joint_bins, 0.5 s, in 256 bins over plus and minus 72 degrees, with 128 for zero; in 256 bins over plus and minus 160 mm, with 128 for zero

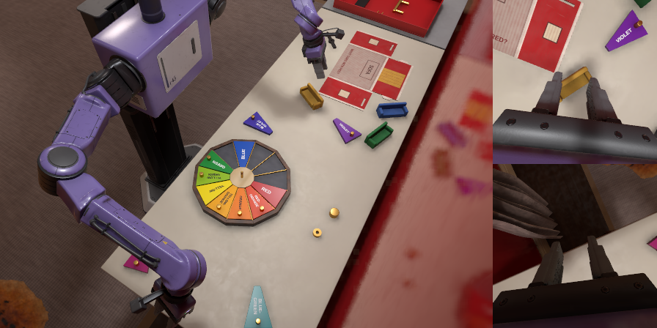R joints 122 66 40 73 53 100 80, 499 -618 133, -12 -41 -90, -96 28 0, 38. L joints 163 38 0 124 90 39 52, 486 343 154, 38 9 -92, 22 -97 0, 38. Torso joints 713. Base. Camera 734 -643 1029, -27 47 -84, 86 50 0

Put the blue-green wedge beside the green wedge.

128 128 128 128 128 128 128 104 128 128 129 128 128 128 128 104 128 151 130 149
